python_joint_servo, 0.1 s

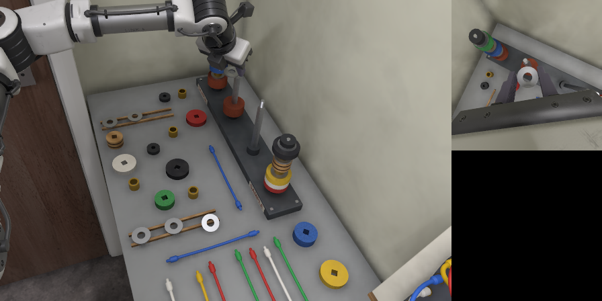R joints -51 100 86 93 -75 -72 127, 895 50 1009, 53 6 -85, 13 -99 1, 39. Torso joints 624. Base. Camera 250 -369 1555, 57 36 -74, 61 -79 8
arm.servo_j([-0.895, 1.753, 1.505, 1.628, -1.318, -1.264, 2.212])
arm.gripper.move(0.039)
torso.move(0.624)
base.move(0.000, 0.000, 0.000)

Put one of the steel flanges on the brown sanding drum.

arm.servo_j([-0.893, 1.751, 1.505, 1.623, -1.319, -1.263, 2.221])
arm.gripper.move(0.028)
